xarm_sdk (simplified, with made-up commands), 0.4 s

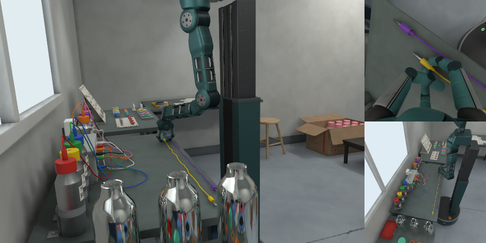R 182 -332 19, 0 -45 -89, 0 89 -45, 26, tips 0 29 107, 15 8 152, -15 9 152. Base. Camera 497 1277 447, -25 -95 -20, -96 26 -5
arm.set_servo_cartesian([182.2, -331.6, 18.9, -153.1, 0.0, 179.7])
arm.set_gripper_position(147)
arm.move_thumb(0.0, 29.3, 106.5)
arm.move_index(14.7, 8.5, 152.2)
arm.move_middle(-14.7, 8.5, 152.2)
base.move(0.0, 0.0, 0.0)

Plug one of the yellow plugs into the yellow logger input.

arm.set_servo_cartesian([182.2, -331.7, 17.8, -153.2, 0.0, 179.7])
arm.set_gripper_position(37)
arm.move_thumb(0.0, 28.6, 105.6)
arm.move_index(-3.4, -1.0, 141.8)
arm.move_middle(3.4, -1.0, 141.7)
base.move(0.1, 0.0, 0.0)
